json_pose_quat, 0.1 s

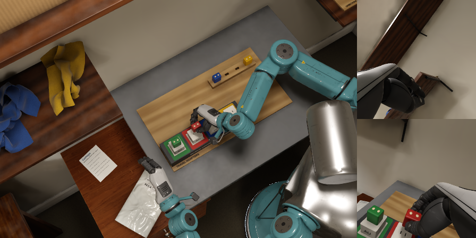R 528 65 1003, 29 31 -91, 87 -47 13, 17, tips 15 28 125, 21 59 126, 4 61 125. L 564 302 1143, 89 -25 -37, -32 23 -92, 0, tips 14 -41 123, 22 -50 125, 4 -50 125. Base. Camera 214 528 2421, 25 -29 -92, -83 -56 -4
{"right": {"position": [0.528, 0.065, 1.003], "rotation": [0.054, -0.831, -0.513, -0.211], "gripper": 0.017, "thumb": [0.015, 0.028, 0.125], "index": [0.021, 0.059, 0.126], "middle": [0.004, 0.061, 0.125]}, "left": {"position": [0.564, 0.302, 1.143], "rotation": [0.367, -0.454, 0.693, -0.423], "gripper": 0.000, "thumb": [0.014, -0.041, 0.123], "index": [0.022, -0.050, 0.125], "middle": [0.004, -0.050, 0.125]}, "base": [0.000, 0.000, 0.000]}

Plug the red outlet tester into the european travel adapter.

{"right": {"position": [0.527, 0.072, 0.991], "rotation": [0.055, -0.829, -0.516, -0.210], "gripper": 0.002, "thumb": [0.017, 0.049, 0.118], "index": [0.020, 0.044, 0.120], "middle": [0.004, 0.055, 0.123]}, "left": {"position": [0.565, 0.302, 1.143], "thumb": [0.015, -0.044, 0.123], "index": [0.022, -0.048, 0.124]}}
